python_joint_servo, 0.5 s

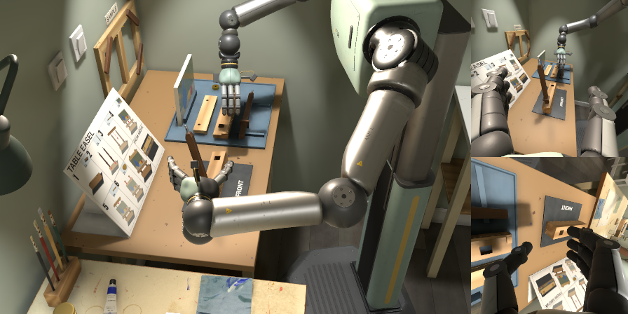R joints 5 64 -23 97 -64 11 10, 409 -305 161, 8 64 -76, 1 77 64, 57, tips 0 -38 145, 23 37 146, 0 37 146, -23 37 147. L joints 46 49 -46 70 -78 53 98, 534 188 357, -7 -99 -15, -100 7 -1, 126, tips 0 76 145, 23 -74 147, 0 -74 147, -23 -74 147. Torso joints 930. Base. Camera 540 1180 1249, -7 -75 -66, -99 12 -3
right.servo_j([0.085, 1.120, -0.408, 1.692, -1.121, 0.192, 0.177])
right.gripper.move(0.057)
right.move_thumb(0.000, -0.038, 0.145)
right.move_index(0.023, 0.037, 0.146)
right.move_middle(0.000, 0.037, 0.146)
right.move_ring(-0.023, 0.037, 0.147)
left.servo_j([0.795, 0.853, -0.804, 1.225, -1.353, 0.923, 1.707])
left.gripper.move(0.126)
left.move_thumb(0.000, 0.076, 0.145)
left.move_index(0.023, -0.074, 0.147)
left.move_middle(0.000, -0.074, 0.147)
left.move_ring(-0.023, -0.074, 0.147)
torso.move(0.930)
base.move(0.000, 0.000, 0.000)

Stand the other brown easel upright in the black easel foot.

right.servo_j([-0.063, 1.379, -0.455, 1.764, -0.935, 0.188, -0.497])
right.gripper.move(0.058)
right.move_ring(-0.023, 0.037, 0.146)
left.servo_j([0.796, 0.852, -0.805, 1.224, -1.353, 0.923, 1.707])
